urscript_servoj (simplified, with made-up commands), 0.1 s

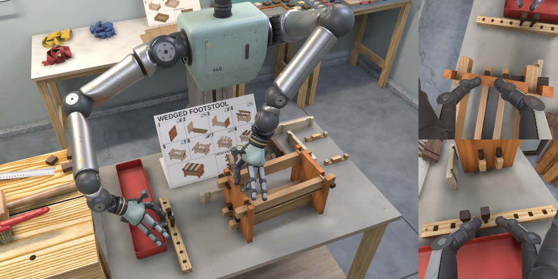R joints 26 73 -46 80 -60 41 96, 447 -383 935, 14 79 -60, 99 -12 7, 22, tips 0 -20 145, 23 103 129, 0 19 146, -23 101 131. L joints 120 4 -133 109 -19 -3 -160, 499 -116 1057, 22 -46 -86, -97 -16 -17, 19, tips 0 19 144, 23 -102 129, 0 -18 147, -23 -102 129. Torso joints 844. Base. Camera 1290 -478 1995, -72 24 -65, 34 94 -3
right: servoj([0.4497, 1.2826, -0.8110, 1.4044, -1.0388, 0.7197, 1.6703])
right: rq_move(211)
right: set_thumb([0.000, -0.020, 0.145])
right: set_index([0.023, 0.103, 0.129])
right: set_middle([0.000, 0.019, 0.146])
right: set_ring([-0.023, 0.101, 0.131])
left: servoj([2.0888, 0.0624, -2.3172, 1.9045, -0.3317, -0.0510, -2.7848])
left: rq_move(216)
left: set_thumb([0.000, 0.019, 0.144])
left: set_index([0.023, -0.102, 0.129])
left: set_middle([0.000, -0.018, 0.147])
left: set_ring([-0.023, -0.102, 0.129])
set_torso([0.844])
set_base([0.000, 0.000, 0.0000])

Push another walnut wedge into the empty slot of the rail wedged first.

right: servoj([0.4432, 1.2785, -0.8104, 1.4138, -1.0243, 0.7061, 1.6643])
right: rq_move(210)
right: set_ring([-0.023, 0.103, 0.129])
left: servoj([2.0740, 0.0478, -2.3260, 1.8965, -0.3351, -0.0670, -2.7884])
left: rq_move(196)
left: set_thumb([0.000, 0.028, 0.148])
left: set_middle([0.000, -0.019, 0.147])
left: set_ring([-0.023, -0.103, 0.130])
set_torso([0.843])
set_base([0.000, 0.000, -0.0001])
